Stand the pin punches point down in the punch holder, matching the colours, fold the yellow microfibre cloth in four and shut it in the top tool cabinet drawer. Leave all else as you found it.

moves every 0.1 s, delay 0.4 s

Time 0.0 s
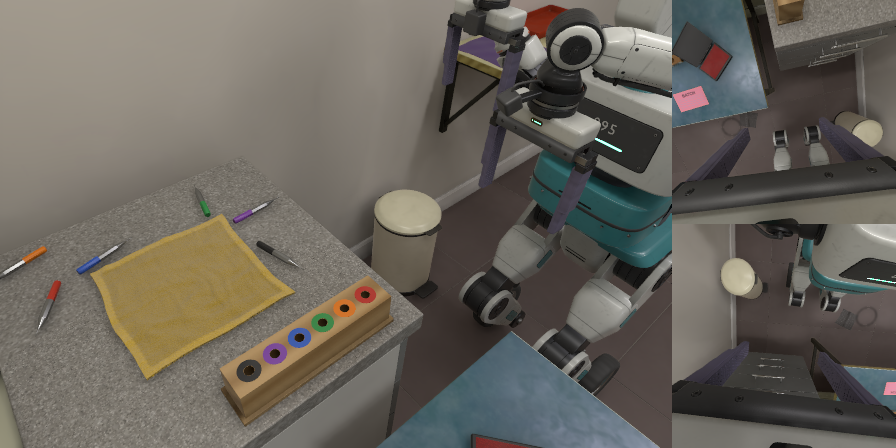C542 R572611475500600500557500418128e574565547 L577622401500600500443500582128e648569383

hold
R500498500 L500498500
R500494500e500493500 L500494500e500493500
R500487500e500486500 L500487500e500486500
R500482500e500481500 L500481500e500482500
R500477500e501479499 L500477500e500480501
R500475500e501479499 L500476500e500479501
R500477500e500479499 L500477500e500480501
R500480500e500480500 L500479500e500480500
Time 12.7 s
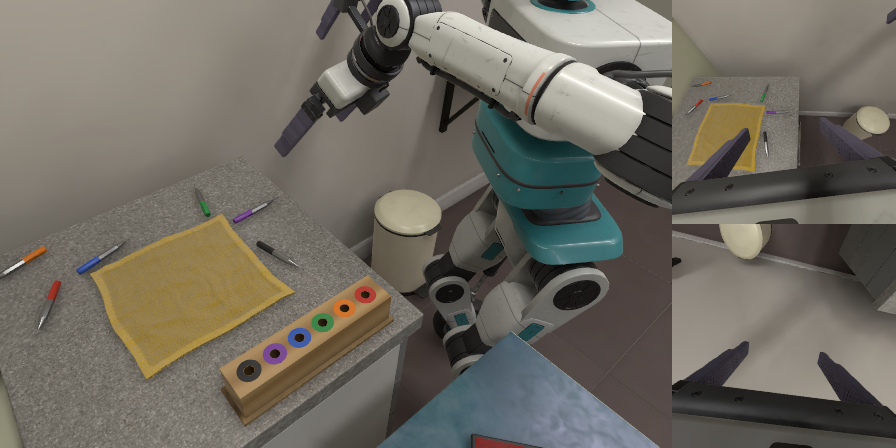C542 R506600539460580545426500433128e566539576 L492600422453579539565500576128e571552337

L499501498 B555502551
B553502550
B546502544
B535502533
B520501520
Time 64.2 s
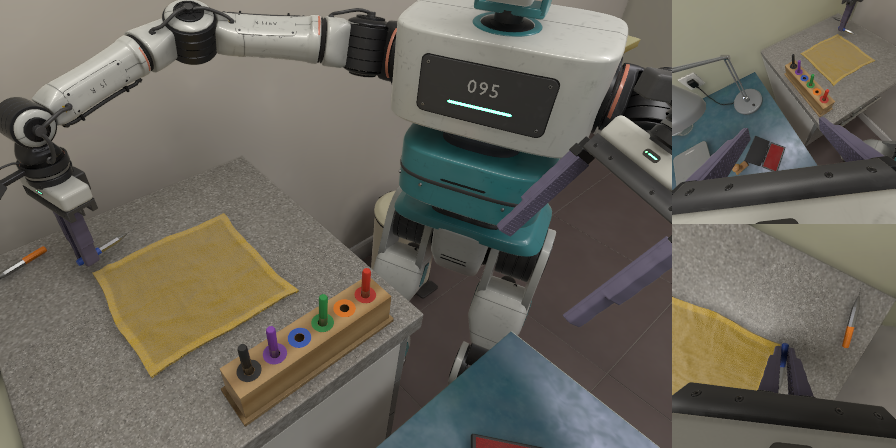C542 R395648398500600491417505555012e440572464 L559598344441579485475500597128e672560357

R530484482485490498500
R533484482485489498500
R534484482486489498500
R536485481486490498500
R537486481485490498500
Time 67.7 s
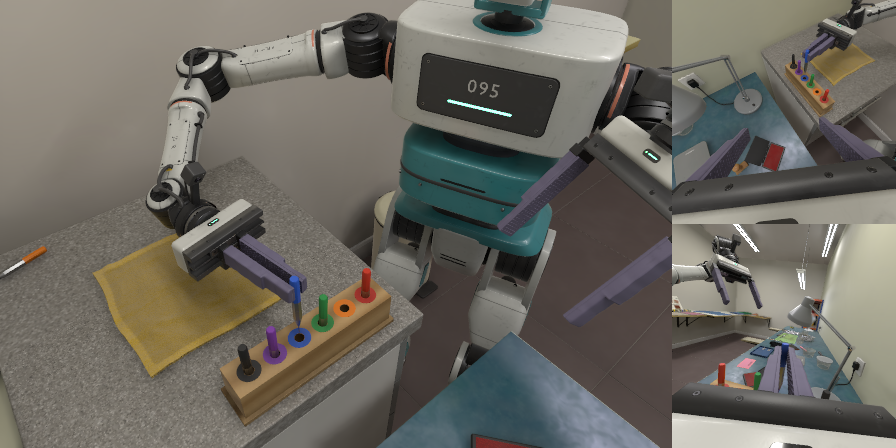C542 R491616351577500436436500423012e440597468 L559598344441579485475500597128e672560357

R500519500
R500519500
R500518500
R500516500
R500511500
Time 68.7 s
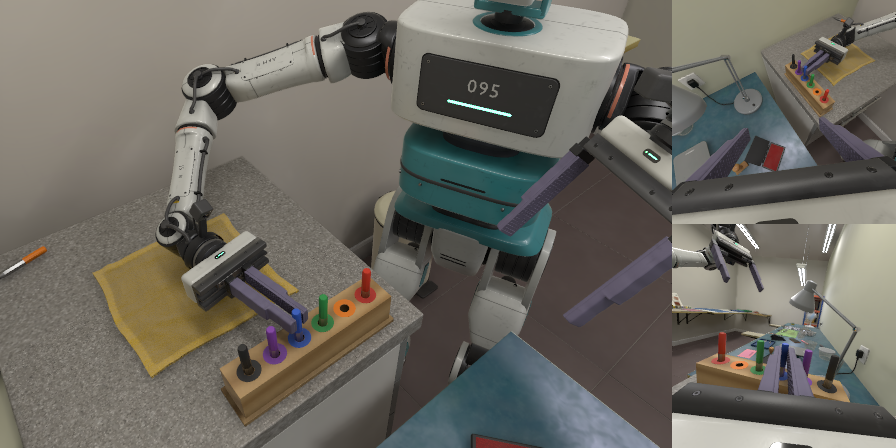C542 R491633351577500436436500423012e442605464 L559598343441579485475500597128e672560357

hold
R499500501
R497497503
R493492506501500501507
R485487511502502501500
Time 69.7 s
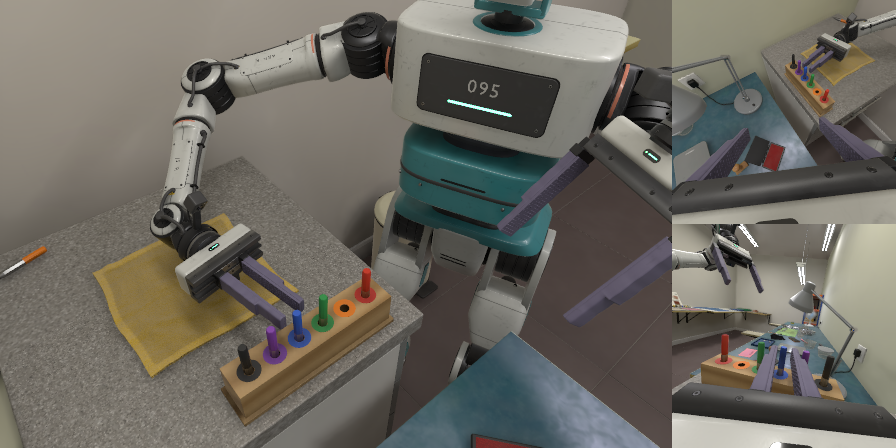C542 R485629355575503434434502425025e441600471 L559598343441579485475500597128e672560357

R458498520511514501500
R455499522511515501500
R453501523510514501500
R451502524510513501500
R449503525510513501500
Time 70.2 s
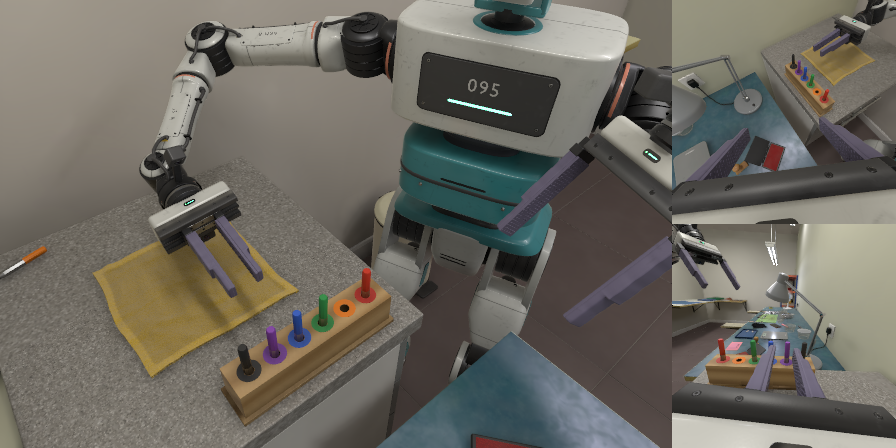C542 R469625363559516421419511442032e442590487 L559598344441579485475500597128e673560357

R449503525510513502500
R450503525510513502500
R450504525510513501500
R449506525510513501500
R449507525510513501500
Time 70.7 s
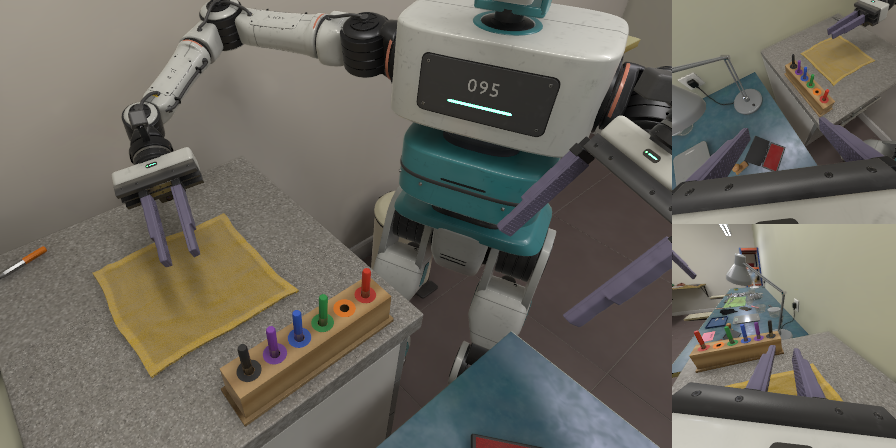C542 R439626378533536413406518472032e447584504 L559598344441579485475500597128e673560357

R449507525510513501500
R449508525510514502500
R449509524511514502500
R450509523511514502500
R452510521511515502500
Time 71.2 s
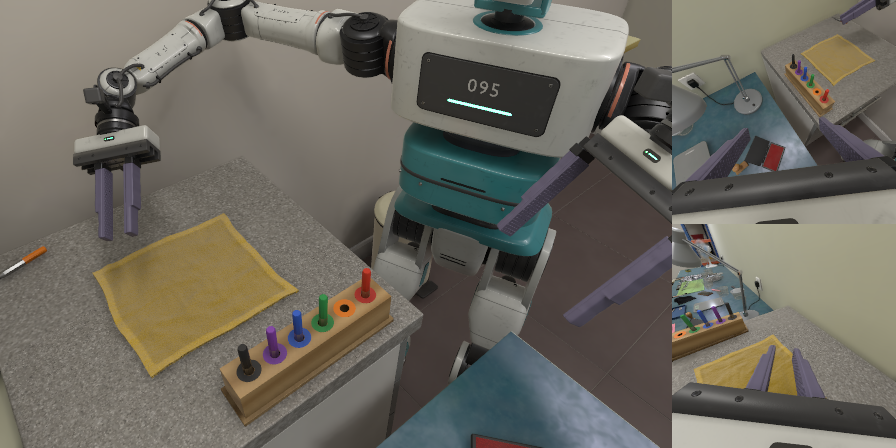C542 R411628392510553416402519500032e449582508 L559598344441579485475500597128e673560357

R455511520511515502500
R459511517511515502500
R462512515511515502500
R468513511511514501500
R473513507510513501500e493501480 Le500501500
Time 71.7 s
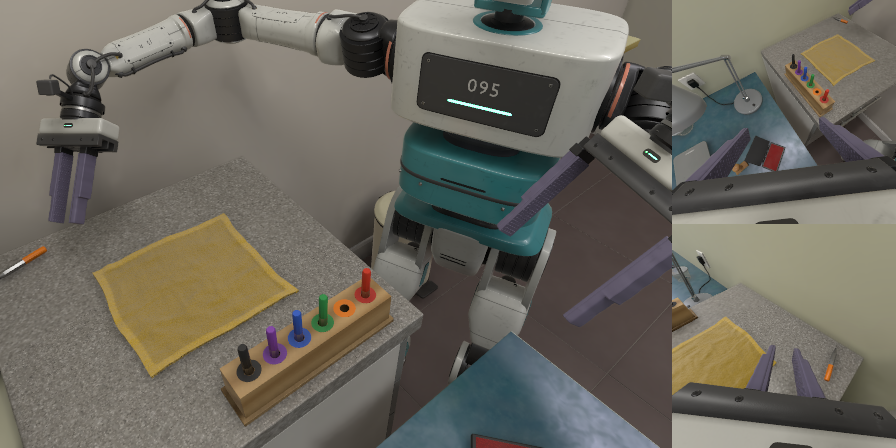C542 R383633405487569429405512530032e447583503 L559598344441579485475500597128e673560358

R481510503508510502500
R488505501505507502500
R495505501
hold
hold
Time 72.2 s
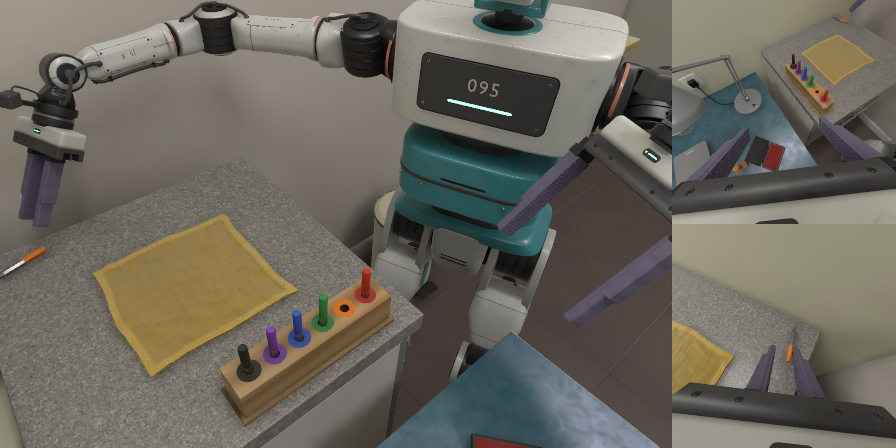C542 R365640411469581450416502555032e443585493 L559598343441579485475500597128e673560357

hold
hold
R500504498
R499509497
R498516495
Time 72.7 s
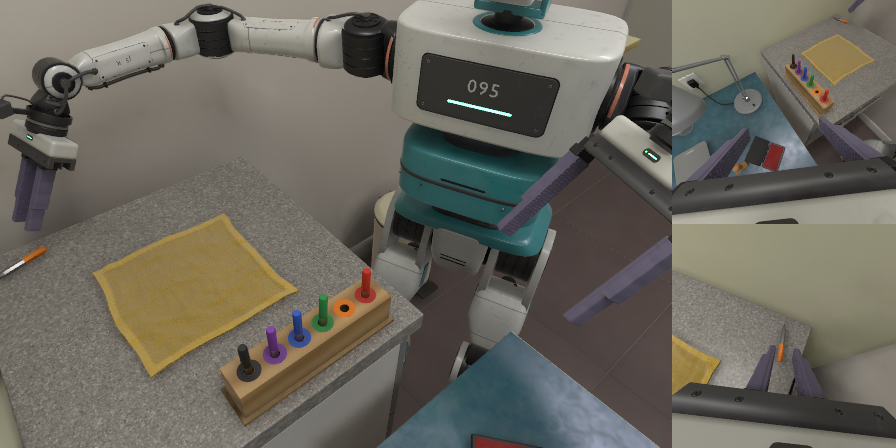C542 R363642411466582454419500558032e442585491 L559598344441579485475500597128e672560357

R498521494
R497522494
R497520494
R498517495
R498513497
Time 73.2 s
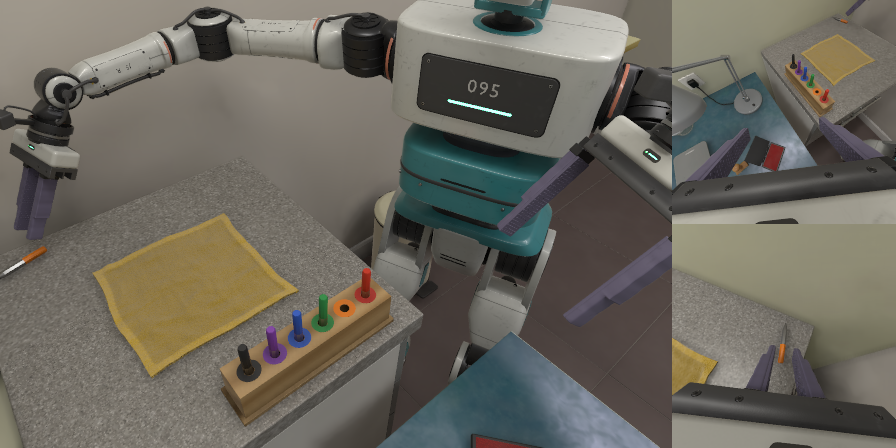C542 R362648409466582454419500558032e442587489 L559598344441579485475500597128e673560357

R498508498
R499504499
hold
R500500500
R500500500500500500468
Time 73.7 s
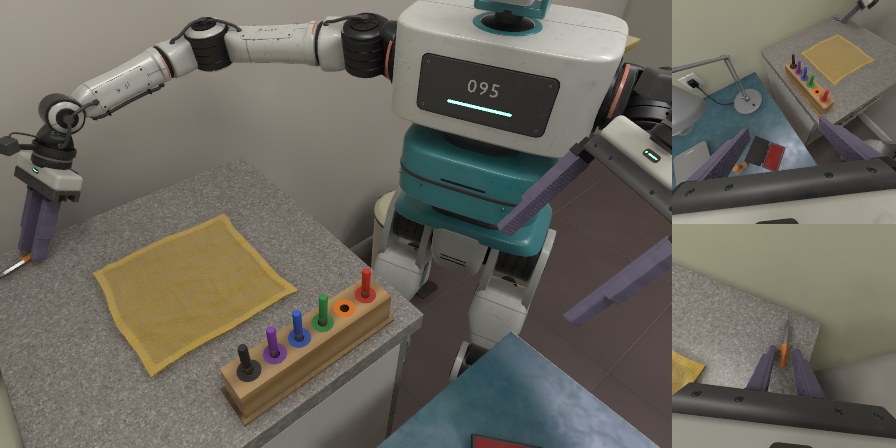C542 R361657407466582454419500558032e441589485 L559598344441579485475500597128e673560357

hold
hold
hold
hold
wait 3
R505494500500500499500
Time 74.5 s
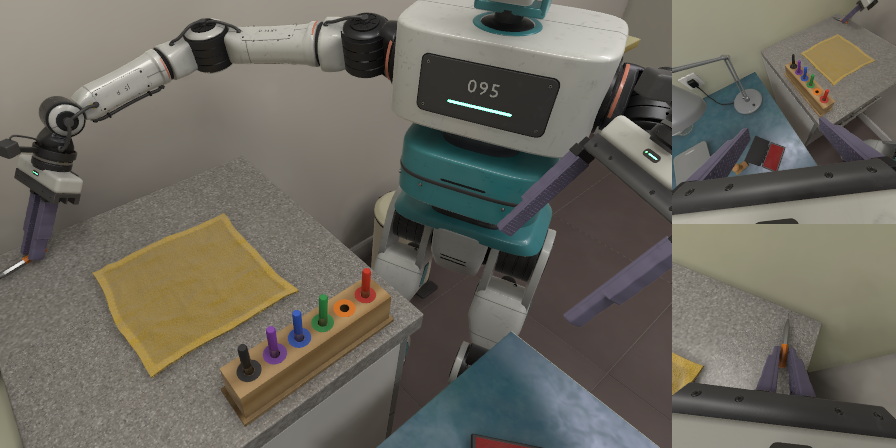C542 R360657407466582454419500558012e441589485 L559598344441579485475500597128e673560357

R511486500500501498500
R520477500500503495500
R529473499501506492500
R535474497502508489500
R538478495502510486500
R539482493501511485500
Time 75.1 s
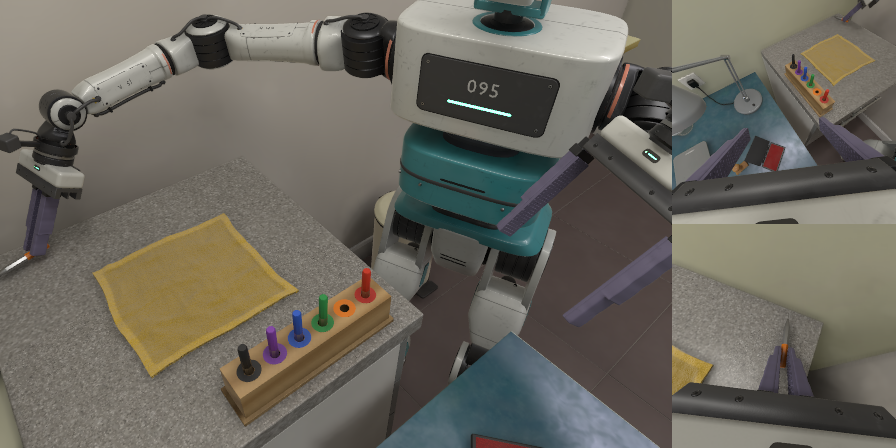C542 R365651407468583454420503560012e442587488 L559598344441579485475500597128e672560357

R541483491501511484500
R544483490502510484500
R546484488502510485500
R548485487502511485500
R550486486502511484500
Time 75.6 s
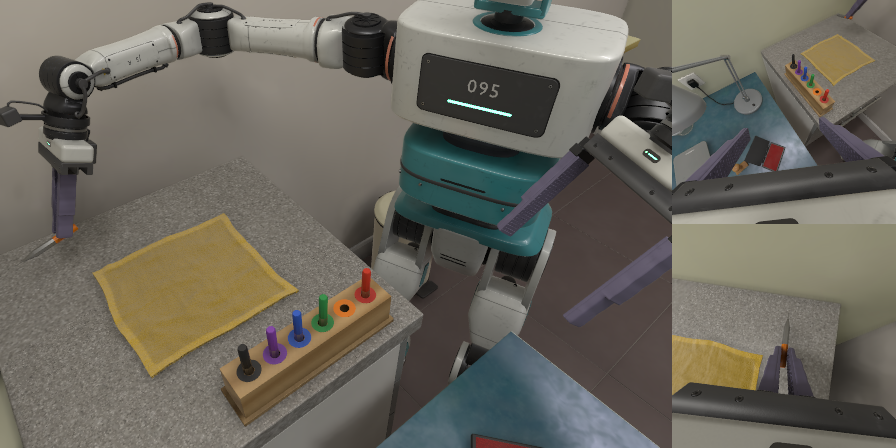C542 R386639404482591462436519574012e442584490 L559598344441579485475500597128e672560357

R552486485501511484500e499495492
R553486484501511485500e499495492
R553487484502510485500e498497490
R553488484502510485500e498497489
R553488483502510485500
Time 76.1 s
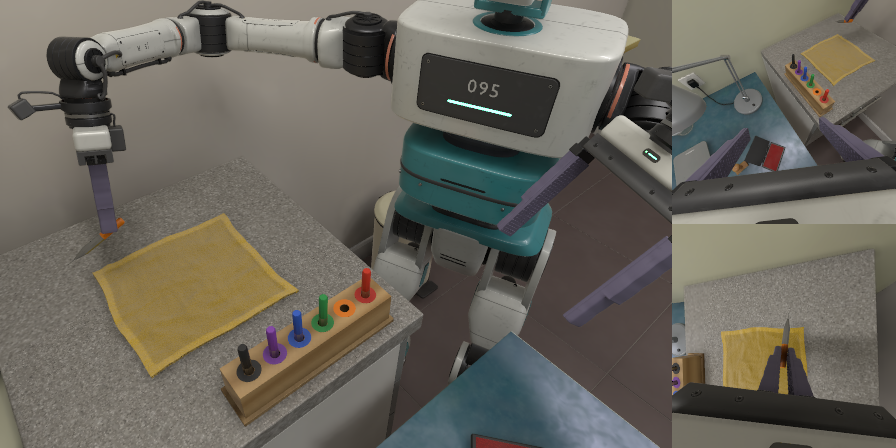C542 R414631397502594467460531586012e441582487 L559598343441579485475500597128e672560357

R553488483501511485500
R552489483501511485500
R552490483501510484500
R551490483502511484500
R550491483502511485500
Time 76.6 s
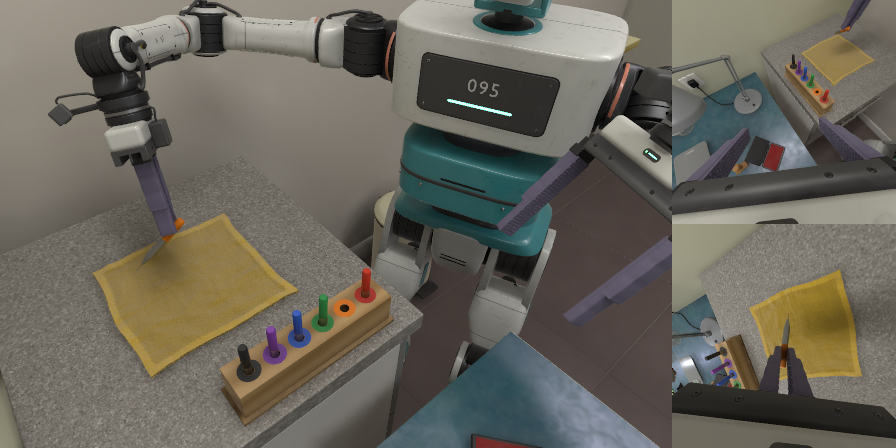C542 R443624388521592468488535593012e440581481 L559598343441579485475500597128e672560357

R548492484502511485500
R546492484501511485500e500498491
R543493485501511485500
R540494485501511485500
R537495486501511485500
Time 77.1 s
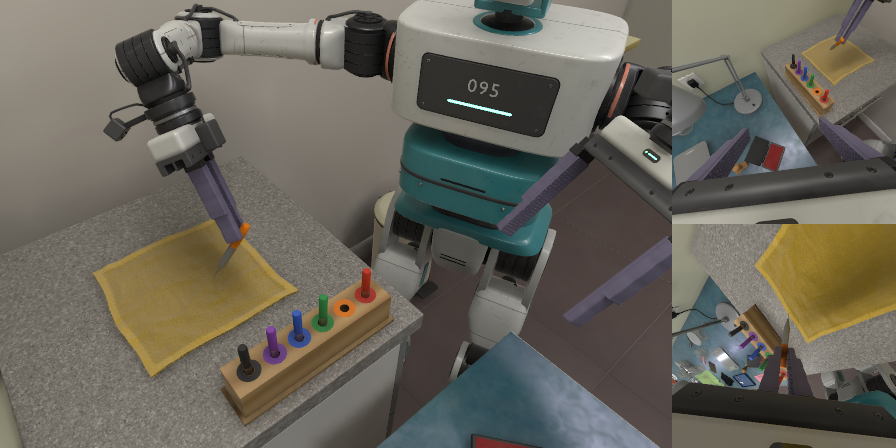C542 R472619379540585465518530594012e440581475 L559598343441579485475500597128e672560357

R534495487502511484500
R530496489502510485500
R526498490501510485500
R521500491501511486500
R517500493501510487500
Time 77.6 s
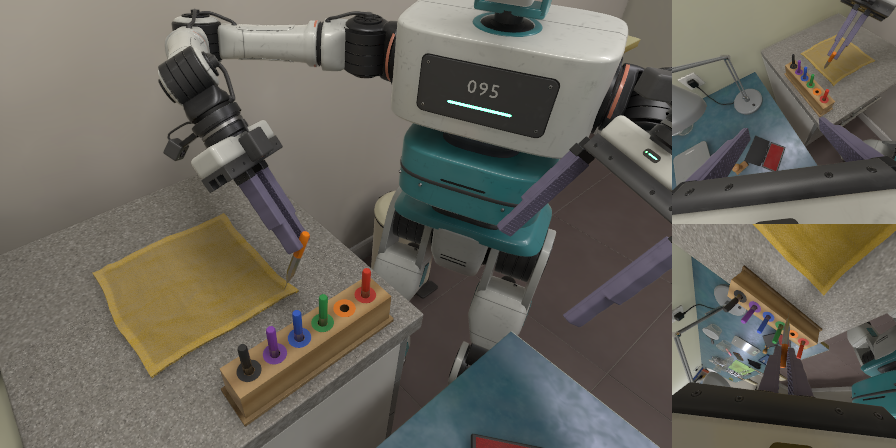C542 R494616371555572457545518588012e439582471 L559598344441579485475500597128e672560357

R512501495501507490500
R507502497501504494500
R503501499500502497500
hold
hold
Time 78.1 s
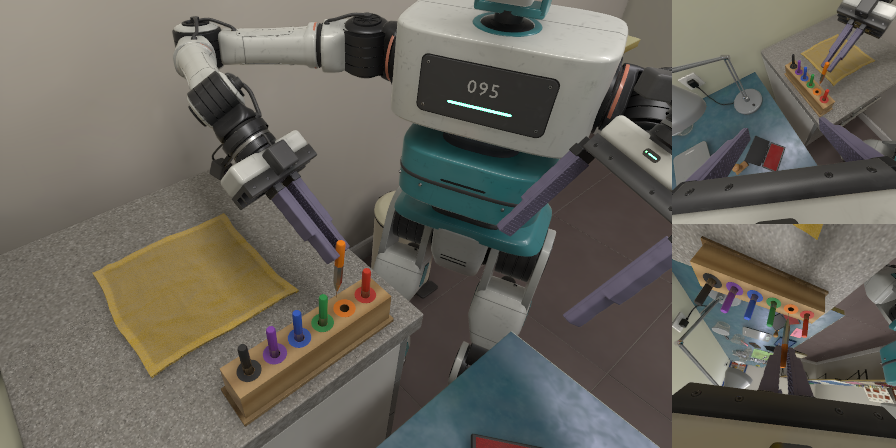C542 R505616367562559449562503579012e439585472 L559598344441579485475500597128e672560357

hold
R500503499
R500505499
R501510499
R501514498501500500500
R501516498
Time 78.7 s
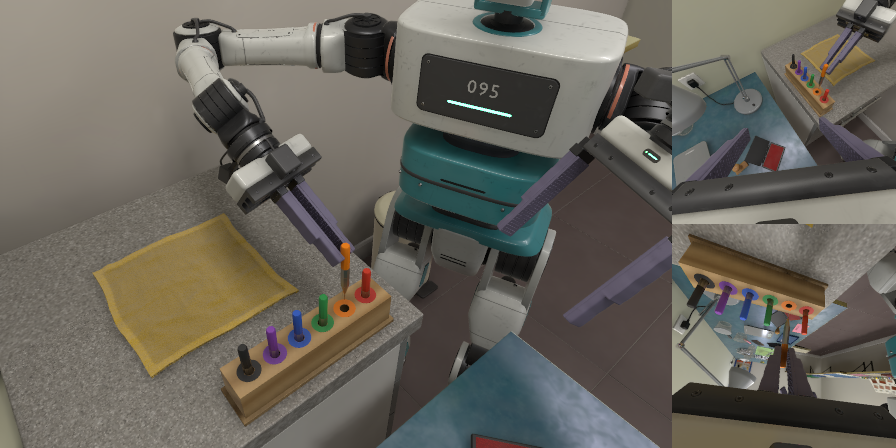C542 R506616366563557447564500577012e439586473 L559598343441579485475500597128e672560357

R501518499
R501520500
R500520500
R499519501
R500517500
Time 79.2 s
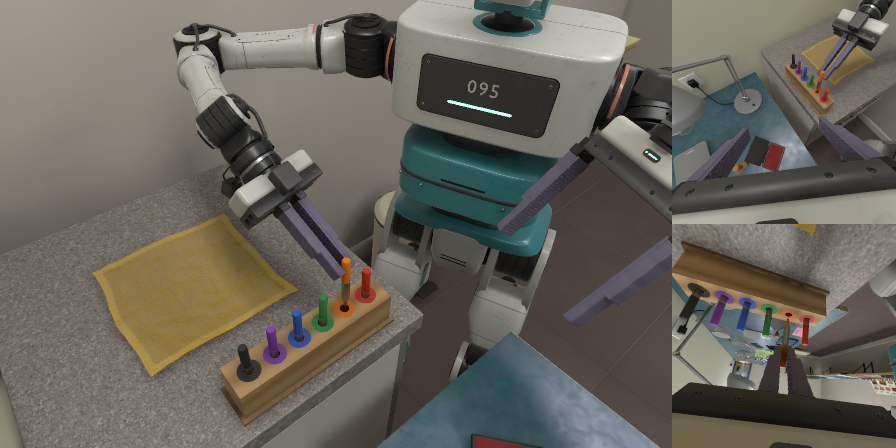C542 R506623365563557448564500577012e439588472 L559598343441579485475500597128e672560357

R500513500
R500507500500500500513
hold
hold
hold
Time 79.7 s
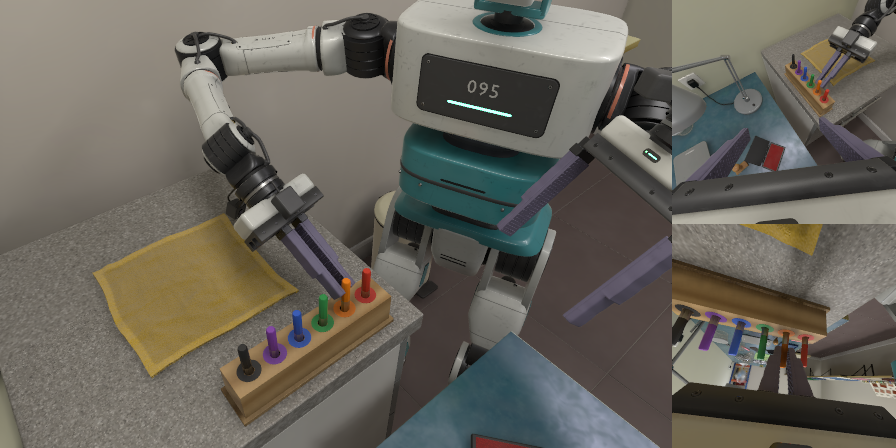C542 R506634365563557448564499577012e440592472 L559598343441579485475500597128e672560357

hold
hold
hold
hold
R498496502 L500500500501497500460
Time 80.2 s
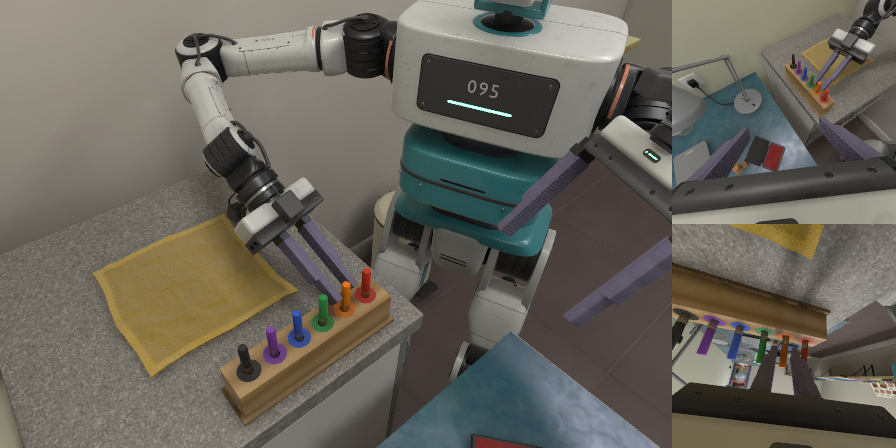C542 R506635365563557448564500577025e440592472 L559598344441579485475500597128e672560357

R496492503 L499500500502495500460
R498494502 L499500501501497499460e496502495
R500498501 Le495509492
L500501499500500500500e497512493
L500500499500500501460e498513494
L500499500500500500460e497513493
L500500500500500500476e496513493
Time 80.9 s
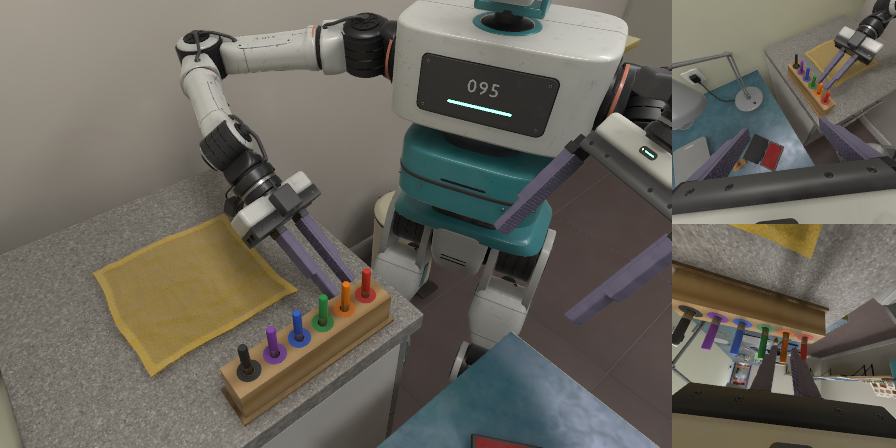C542 R505632366563557448564500577025e440591473 L559598344442580483471499596107e671561356

Le496513493
R499498501500500501519 L500500500501499500500e495510494
R493489505501500502500 L498500501503493499500e492503493
R486479510503500503500 L496500501505487499500
R480477515506500506500 L493500502506484498500
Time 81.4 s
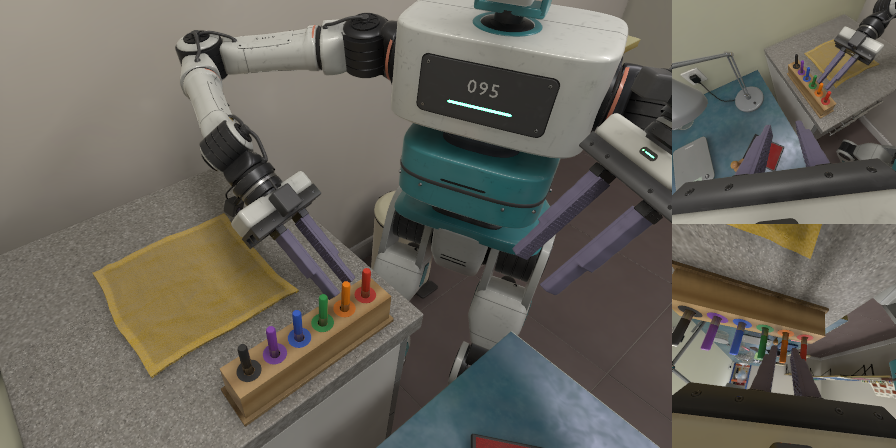C542 R505632366563557448564500577025e440591473 L559598343441579483471499596044e669569352

R476480519509500510500 L490501503506483498500
R471483521510501512500 L487502504506483498500
R468485524511501512500e501484506 L485502505506483499500
R464488527511501512500 L483503506507483499500
R461490529511500513500 L481504507507483499500
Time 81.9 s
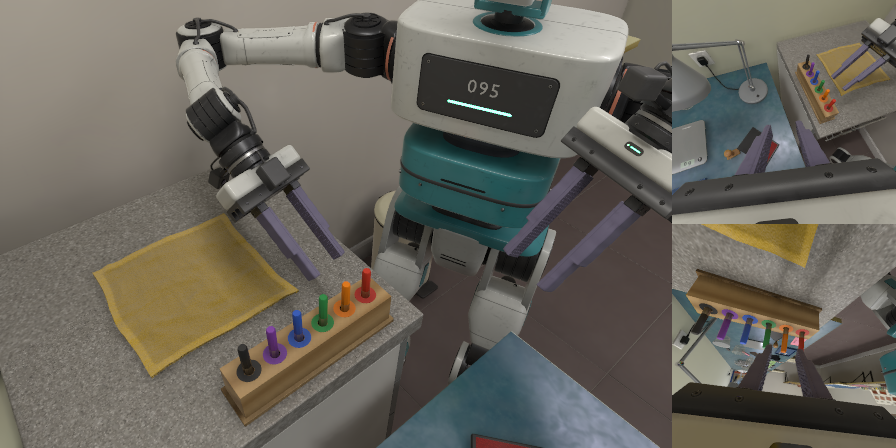C542 R497623373556568453564500577044e440585477 L556598344448583478449491586044e661566347

R459492530512500513500 L478504508506483498500
R458494530512501513500 L477504508506483498500
R459496529511501513500 L475505509506483499500
R461499528511500513500 L474505510506483499500e460485502
R464502526512500513500 L473506510507483499500e459486505
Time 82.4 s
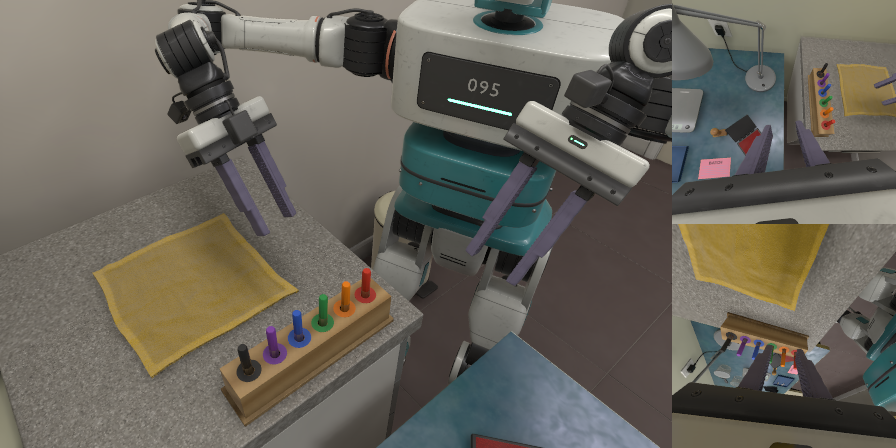C542 R476616388537587468566500576044e440579480 L546600348459587473424484563044e642557342

R468505524512501513500 L473506511507483499500
R474509519511500512500e500494496 L472507511506483499500
R479511515510500511500 L472507511506483499500
R486511510508501509500 L471507511507483499500
R493509505505500506500 L472508511507483499500
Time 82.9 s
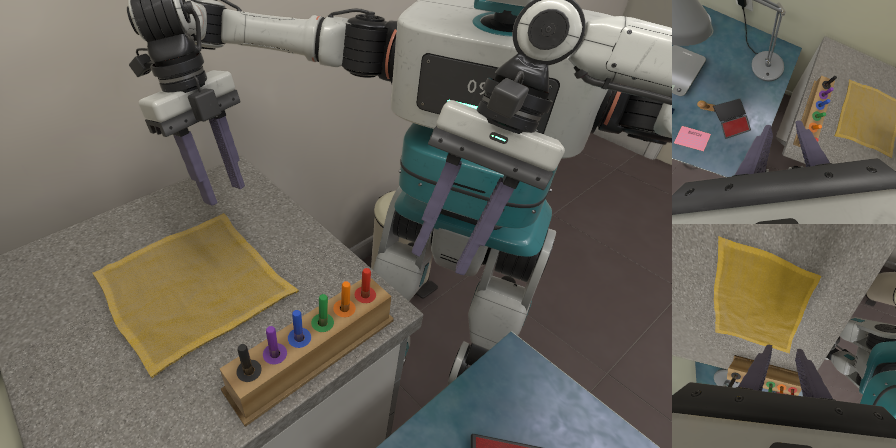C542 R457616402516598486567500575044e440577481 L532602352470591472408481535044e624550342

R497505502 L473509512506483499500
R500502500501500501500 L473509512506483499500
R500500500 L473509511506483499500
L474509510506483499500
L476509510506483499500
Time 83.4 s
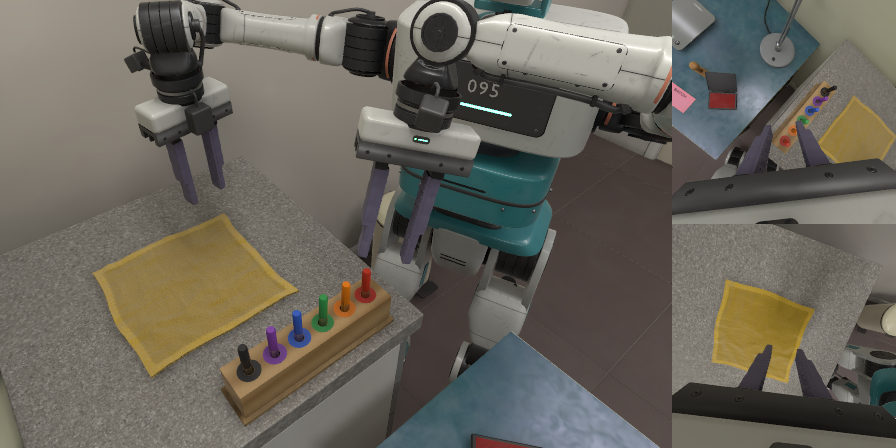C542 R449621408500600500567500574044e440576479 L517607359482595476402482500044e601548347

L477509510506484499500
L479510509506484499500
L482510509506483499500
L484510508506483500500
L486510507506483500500
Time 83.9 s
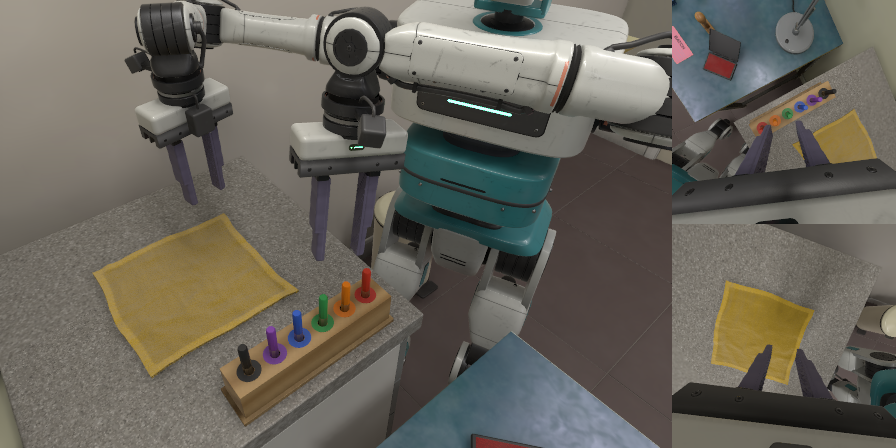C542 R448621408499600500567500574044e440576479 L501612365493599485408488462044e578552358

L489510505506485499500
L493508503504490499500
L497503501
hold
hold
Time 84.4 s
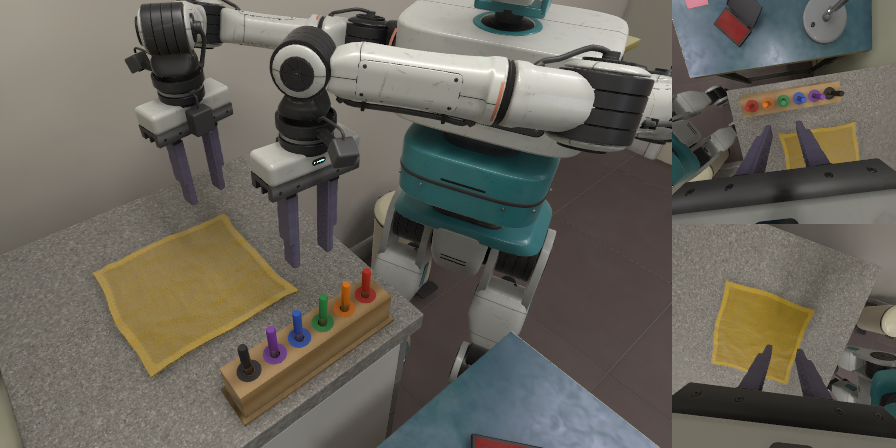C542 R448621408499600500567500574044e440576479 L492618369499600496425496434044e568558365

hold
B500500499
L500500500500499500500 B500500489
B500500472
L499500501500500500500 B500500456
R499500502 B500500451
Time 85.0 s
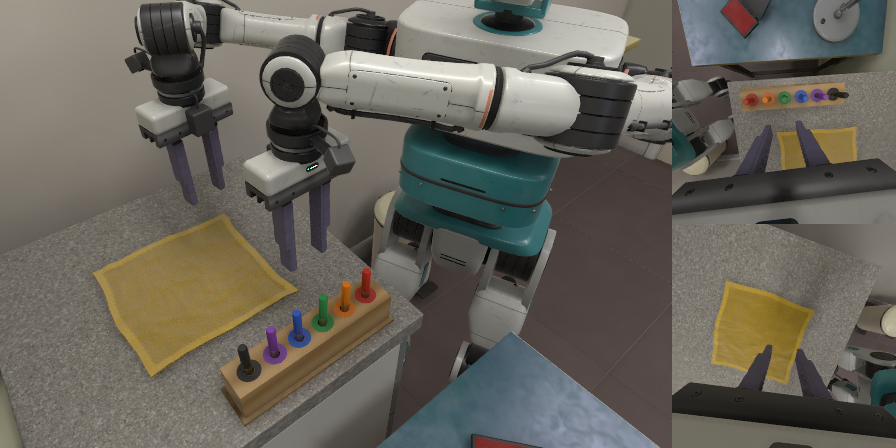C542 R448621408499600500567500574044e440576479 L492619370499600497427497432044e567559365

B500500456
R501500500 B500500471
R501500499 B500500489
R501500498
L501500499
